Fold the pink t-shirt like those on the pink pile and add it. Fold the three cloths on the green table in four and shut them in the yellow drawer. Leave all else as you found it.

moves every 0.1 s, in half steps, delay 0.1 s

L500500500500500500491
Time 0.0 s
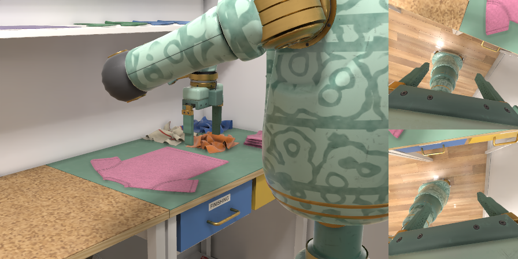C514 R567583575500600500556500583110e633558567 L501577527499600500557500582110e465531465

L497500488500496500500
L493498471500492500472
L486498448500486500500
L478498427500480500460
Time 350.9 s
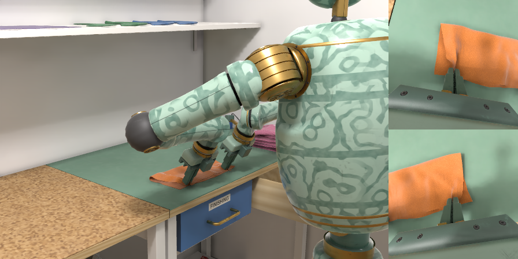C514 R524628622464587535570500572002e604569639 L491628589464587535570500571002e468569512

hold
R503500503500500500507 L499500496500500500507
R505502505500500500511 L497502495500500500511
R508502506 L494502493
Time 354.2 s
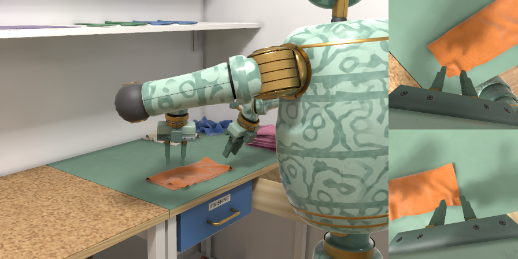C514 R527617624466587535571500570036e606563643 L482613590497600509600503499036e463552517

R500498498 L492498508487532497500
R499498496 L491498506489532498500
R497498495 L494498508494534499500
R496500493498500499500 L492500510498534500500
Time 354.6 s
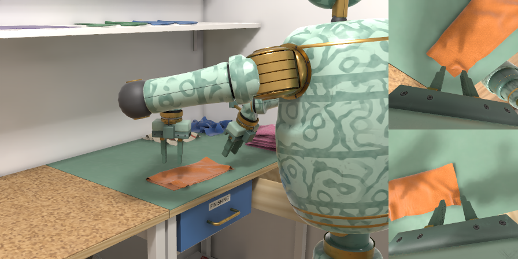C514 R527616623466587535571500570036e606563643 L480613592500600500597500474036e464551522

R494500493 L494500510500534500500
R492498492 L495500512500534500500
R489498490500498500500 L495502514500536500500
R489500490500498498500 L497502515502536500500
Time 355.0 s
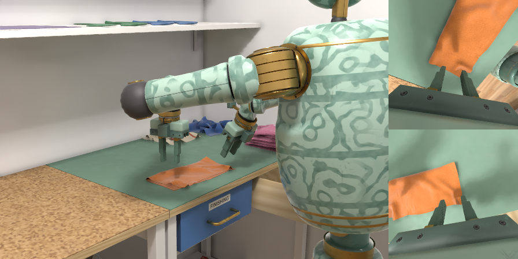C514 R525616622466588534571500570036e604563642 L478613594500600499586499450036e465553524

R489500490 L498502517502534500500
R487498489 L498502519500534500500
R487498487498500500500 L498500519500536500500
R487498487 L500500518502536501500
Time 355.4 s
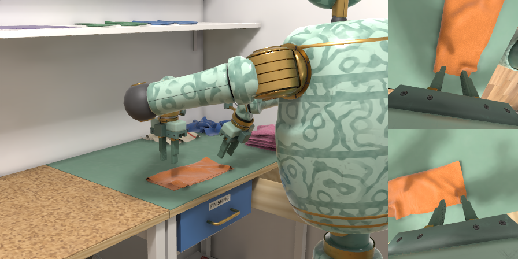C514 R522616620467588533570500571036e600563641 L478614598501600499570499428036e467554528

R487500487498500499500 L500502518502534501500
R485500487 L502504518500534500500
R485498489 L502504518500534500500
R487498487500498498500 L504502518500536500500
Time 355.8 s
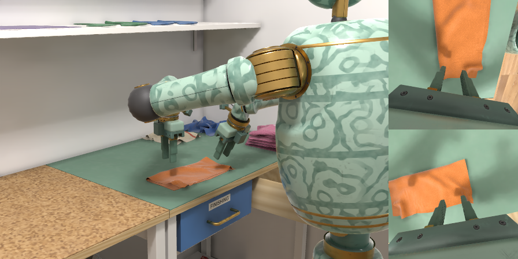C514 R519616617468589532571500571036e597563639 L478614602501600499548499412036e469556531

R487498487 L504502516500534500500
R487498489 L506502517502534500500
R487500489498500500500e486494493 L506502517502536500500
R487500489498500499500 L508502515500536502500
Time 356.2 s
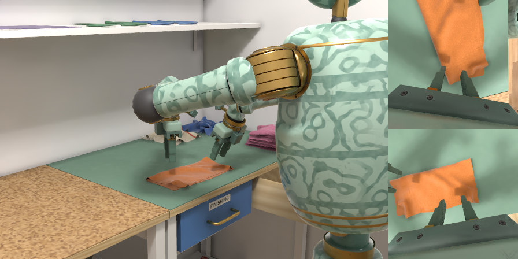C514 R516616615468590531570500571036e593563637 L478615606501600500523500403036e471557535

R489500488 L510504514500534502500
R487502487 L510506516500534500500
R487504487498500499500 L510508516500536500500
R487504487 L512508516502536500500
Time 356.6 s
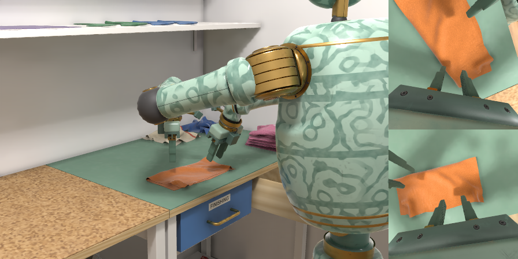C514 R513617612469590530570500571036e590563634 L480616610500600499496499400036e474559539

R487506489498500499500 L512508518502534500500
R489508486 L512508518500534500500
R489510486498500499500 L513510520500534500500
R487510489 L513510520502534500500
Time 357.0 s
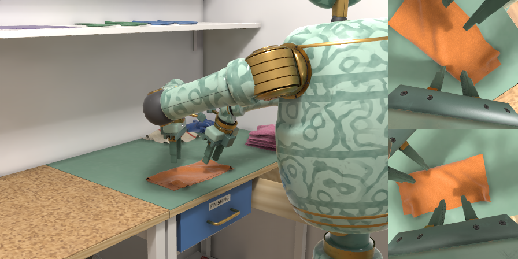C514 R510619609470591529570500571036e587564632 L483619614500600499470499405036e477561543

R487510487498500499500 L514510517502536500500
R489512488 L515510519500536502500
R489512488500500498500 L513512520500534502500
R489512488500500498500 L515512519502534500500
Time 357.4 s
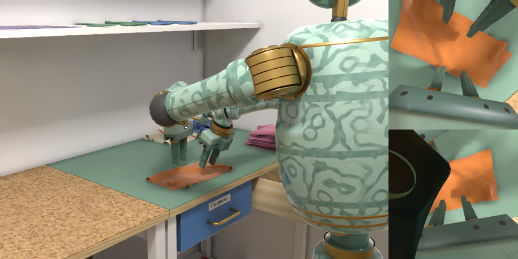C514 R507622607472592527570500571036e584565628 L486621618500600499445500416036e481563547

R489510490498498499500 L512510516502528500500
R494506493 L509506510500518500500
L505502505500510500500
R500500498 L502500501
